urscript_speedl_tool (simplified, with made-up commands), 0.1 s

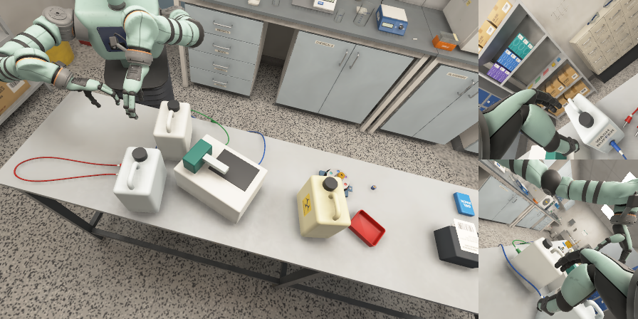R -378 630 584, 33 94 -6, 94 -33 2, 60, tips 13 4 104, 20 74 105, 5 79 105. L -233 525 483, -3 99 -10, 5 10 99, 59, tips 13 -4 104, 20 -75 105, 5 -78 105. Base. Camera 853, 9 85 52, 99 -11 0

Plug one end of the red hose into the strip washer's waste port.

right: speedl(in_tool([-0.066, -0.005, 0.067, 0.10, 0.03, 0.76]), a=5)
right: rq_move(136)
right: set_thumb([0.000, 0.053, 0.000])
right: set_index([0.000, -0.042, -0.001])
right: set_middle([0.000, -0.042, 0.000])
left: speedl(in_tool([-0.081, 0.068, 0.044, -0.23, -0.59, -0.37]), a=5)
left: rq_move(133)
left: set_thumb([0.000, -0.051, 0.000])
left: set_index([0.000, 0.042, -0.001])
left: set_middle([0.000, 0.045, 0.000])
set_base([0.000, 0.000, 0.00])
